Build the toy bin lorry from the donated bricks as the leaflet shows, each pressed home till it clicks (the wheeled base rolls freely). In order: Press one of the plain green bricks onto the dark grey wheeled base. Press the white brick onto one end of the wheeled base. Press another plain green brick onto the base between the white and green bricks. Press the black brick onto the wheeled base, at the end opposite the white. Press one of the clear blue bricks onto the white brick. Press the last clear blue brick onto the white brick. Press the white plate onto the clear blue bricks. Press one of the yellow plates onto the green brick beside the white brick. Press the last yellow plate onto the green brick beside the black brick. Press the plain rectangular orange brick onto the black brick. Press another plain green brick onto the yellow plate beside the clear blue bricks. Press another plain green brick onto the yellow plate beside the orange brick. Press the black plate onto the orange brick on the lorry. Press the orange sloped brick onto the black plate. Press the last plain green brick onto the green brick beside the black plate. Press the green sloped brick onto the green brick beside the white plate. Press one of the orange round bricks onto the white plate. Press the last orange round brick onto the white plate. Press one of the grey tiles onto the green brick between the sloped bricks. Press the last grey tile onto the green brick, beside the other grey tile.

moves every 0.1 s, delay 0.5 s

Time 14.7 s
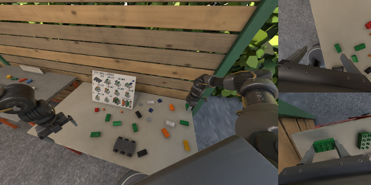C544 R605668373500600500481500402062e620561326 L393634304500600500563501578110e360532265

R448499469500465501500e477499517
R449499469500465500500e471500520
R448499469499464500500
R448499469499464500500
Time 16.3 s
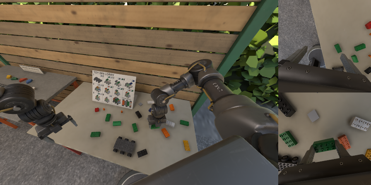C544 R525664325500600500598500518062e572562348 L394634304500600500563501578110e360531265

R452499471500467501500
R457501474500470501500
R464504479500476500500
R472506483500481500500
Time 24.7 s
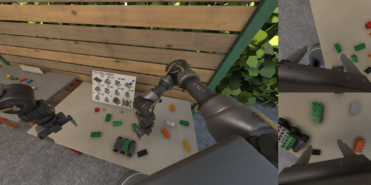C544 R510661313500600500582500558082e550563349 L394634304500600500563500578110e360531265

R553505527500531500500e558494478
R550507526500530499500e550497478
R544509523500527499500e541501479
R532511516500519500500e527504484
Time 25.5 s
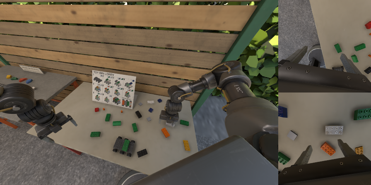C544 R554665335500600500596500471085e605560336 L393633304500600500563501578110e360531265

hold
hold
R501510500
R501519500e499515499
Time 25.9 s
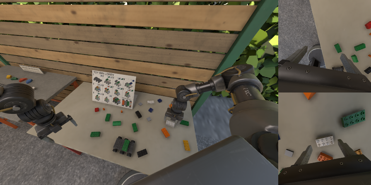C544 R561668339500600499591500459085e609561334 L393633304500600500563501578110e360531265

R501522500e500521497
R501518500
R501511500
R500504500501499500500
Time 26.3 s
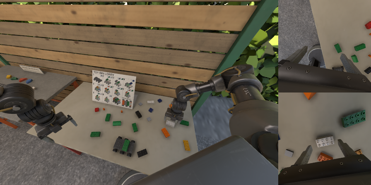C544 R561669339500600500591500459085e609561334 L393633304500600500563501578110e360531265

hold
R499500499500500500467
hold
R500500500
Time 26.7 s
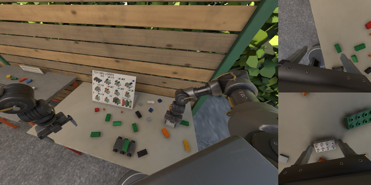C544 R561677339500600499591500459085e609568333 L393633304500600500563501578110e360531265

hold
hold
hold
R500488500
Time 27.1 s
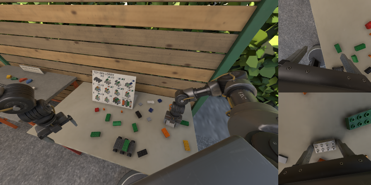C544 R561677339500600500591500460072e608569333 L394634304500600500563501578110e360531265

R498476499500498500500
R484469494500491500500
R469471487500483500500
R455479482500476500500
R448488481500473500500e450497525
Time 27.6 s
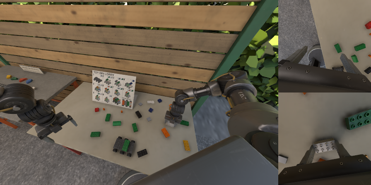C544 R561677339500600500591500459062e608569333 L394633304500600500563501578110e360531265

R445494479500472499500e438500526
R445496479500473500500e437501522
R444496478500473500500
R445496478500472500500
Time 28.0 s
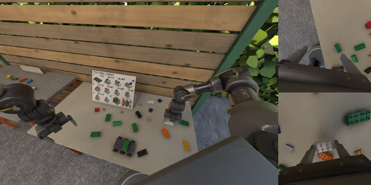C544 R553666336500600500596500473062e602563338 L393633304499600500563501578110e360531265

R445495478500472500500
R445496479499472500500
R445496479499473500500
R445496478500472500500e434497495
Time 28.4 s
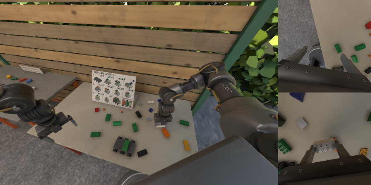C544 R532663328500600500599500510062e579564346 L394634304500600500563501578110e360531265

R446495478500473501500e437494491
R445495479500473501500e440496487
R445496479500473501500e444499484
R446496479500472500500e445497481
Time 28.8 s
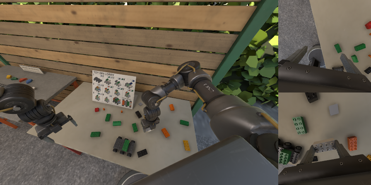C544 R513662321500600500591500542062e559564349 L394634304500600500563501578110e360531265

R450497480500474500500
R454499482500477501500
R462502485500481501500
R471504489500486501500
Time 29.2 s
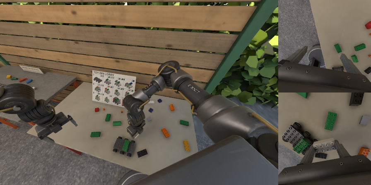C544 R492660313500600500569500573062e534563346 L394634304500600500563501578110e360531265

R481506492500492500500
R488506495
hold
hold
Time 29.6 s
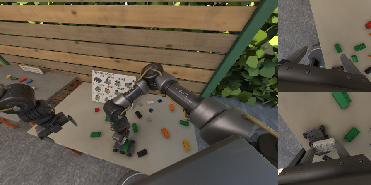C544 R472659305500600500539500592062e514563338 L394634304500600500563501578110e360532265

hold
hold
R500500500
hold
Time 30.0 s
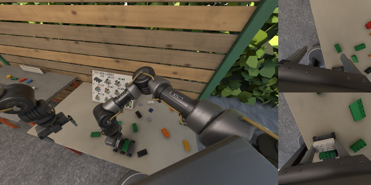C544 R463661301500600500526500596062e506564333 L394634304500600500563501578110e360532265

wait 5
R500506501
R500511502
R500515501
R500514500
R500511500
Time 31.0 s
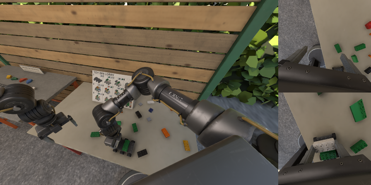C544 R462662301500600500527500596062e506564333 L394634304500600500563501578110e360532265

R500507500
R500504499
R500502498
R500504499
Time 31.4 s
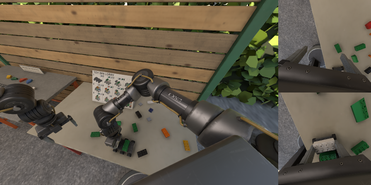C544 R462666302500600500527500596062e506568332 L394634304500600500563501578110e360532265

R500507499
R500510499
R501512499
R501512499
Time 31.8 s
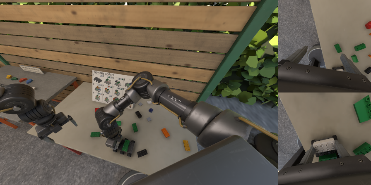C544 R462668302500600500527500596062e506569332 L394634304500600500563500578110e360532265

hold
hold
R501505499
R501501499500500500515
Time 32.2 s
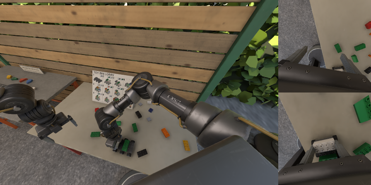C544 R462669302500600501527500596062e505570332 L393634304500600500563500578110e360532266

hold
R500500500
hold
hold
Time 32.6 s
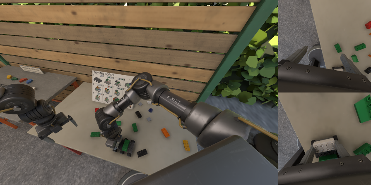C544 R462669302500600500527500596063e505570332 L393634304500600500563500578110e360532266

hold
R500500500
hold
hold
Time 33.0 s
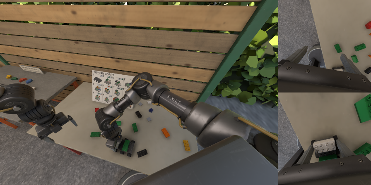C544 R462669301500600500527500596078e505570332 L394634304500600500563501578110e360531265

R501487500
R503476503500498500503
R513475514500492500500
R524485526500485500506
R533495535499480500500
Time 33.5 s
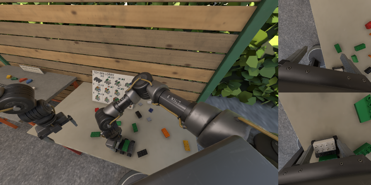C544 R462669302500600500527500596078e505570332 L394634304500600500563501578110e360532265

R535502539499479500500e537489520
R536507539500479500500
R534508538500479500500
R532511535500480500500
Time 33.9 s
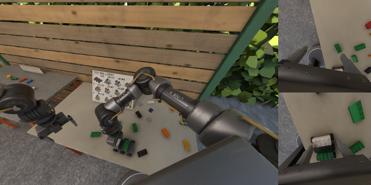C544 R465662305500600501520499598083e508565334 L394634304500600500563500578110e360532266

R529512533500482500503
R522513523500488500500
R513512514500493500500
R505508506
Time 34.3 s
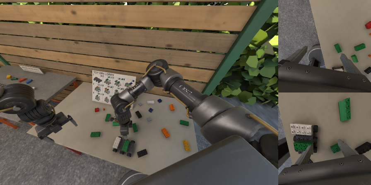C544 R480663321500600500489500599084e526560343 L394634304500600500563501578110e360531265

hold
hold
hold
hold
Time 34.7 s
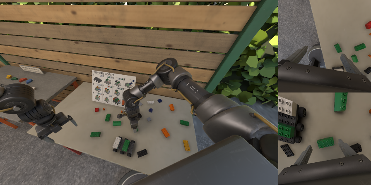C544 R489667330499600500472500596087e534560346 L393634304500600500563501578110e360531265

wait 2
R503505499
R505510499
R505518499
R502520500
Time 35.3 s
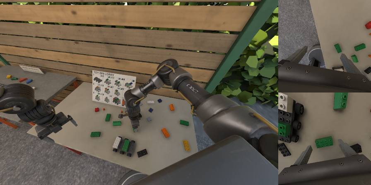C544 R489669331500600500470500595087e536561346 L393634304500600500563501578110e360531265

R500517500
R499509500
hold
hold
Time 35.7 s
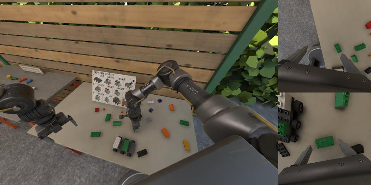C544 R491672331500600500470500595087e536564346 L394634304500600500563501578110e360531265

R501500500500500500465
hold
hold
hold
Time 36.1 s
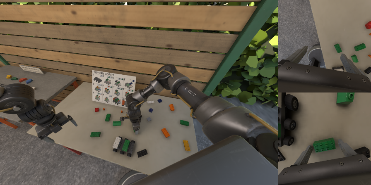C544 R491677331500600500470500595087e536568346 L394634304500600500563501578110e360531265

hold
hold
hold
hold
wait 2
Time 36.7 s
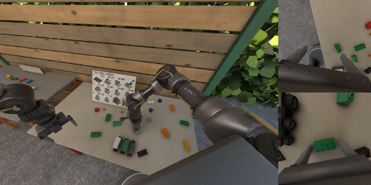C544 R491677331500600500470500595087e536568346 L394634304500600500563501578110e360531265

hold
hold
R500488500
R499476498501501500500
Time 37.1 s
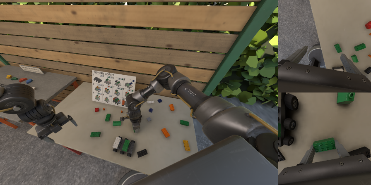C544 R491677331500600500470500596062e536568346 L394634304500600500563501578110e360531265

R493469489501506500500
R487470479500513499500
R480476469499518499500
R476482464499519500500
R475489461500520500500
R476491462500520500500
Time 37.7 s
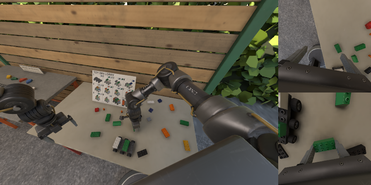C544 R490671331499600500471499596062e536565346 L394634304500600500563501578110e360531265

R477493464500519500500
R479495467500517500500
R482498472500514500500
R486502477500511500500
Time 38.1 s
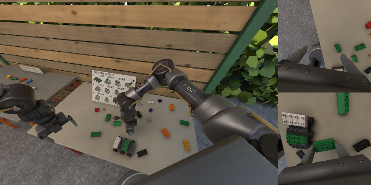C544 R483662319500600500494500600062e529560345 L394634304500600500563501578110e360531265

R490504485500506500500
R494504490
R497502495
hold
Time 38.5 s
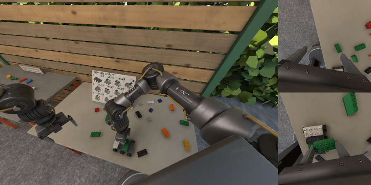C544 R474660305500600500519500598062e517562340 L394634304500600500563501578110e360531265

hold
hold
hold
hold
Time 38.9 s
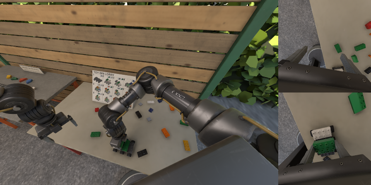C544 R470661300500600500526500596062e510565336 L394634304500600500563501578110e360531265

R500500500
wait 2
R501504500
R501507501
R501508501
R500507500
R500507500
R500506500
R500504500500501500500
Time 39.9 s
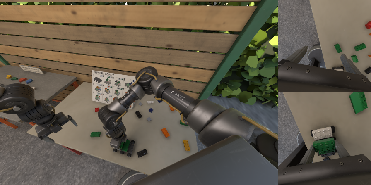C544 R470663299500600500526500597062e510566335 L394634304500600500563500578110e360531265

hold
hold
hold
R501504500
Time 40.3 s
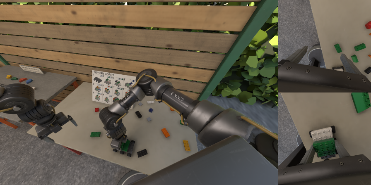C544 R470665300500600500526500597062e510568335 L394634304500600500563501578110e360531265

R501508500
R500508499
R499505499
R500504499
R500507499
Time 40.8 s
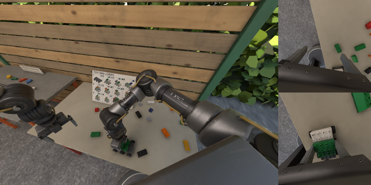C544 R470666300500600500527500596062e510569335 L394634304500600500563501578110e360531265

R500510500
R501513500
R501511500
hold
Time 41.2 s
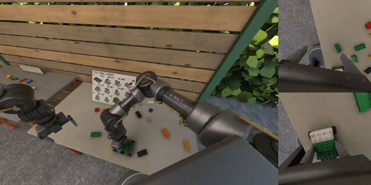C544 R470668299500600500527500596062e510570335 L393634304500600500563501578110e360532265

hold
R501506500
R501501500500500500515
hold
